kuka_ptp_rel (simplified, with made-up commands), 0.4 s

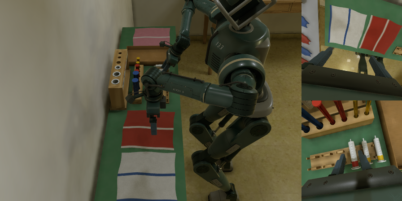R joints 85 66 -116 141 -148 69 -91, 363 -225 81, 50 2 -87, 2 -100 -1, 38. L joints -20 120 26 108 118 -85 28, 394 367 301, 0 0 -100, 0 -100 0, 110. Torso joints 345. Base. Camera 346 1184 1195, 5 -72 -69, -100 -3 -4

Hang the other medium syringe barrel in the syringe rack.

R: PTP_REL {A1 -1.93, A2 -0.48, A3 -0.69, A4 -1.29, A5 -2.50, A6 -1.04, A7 0.80}
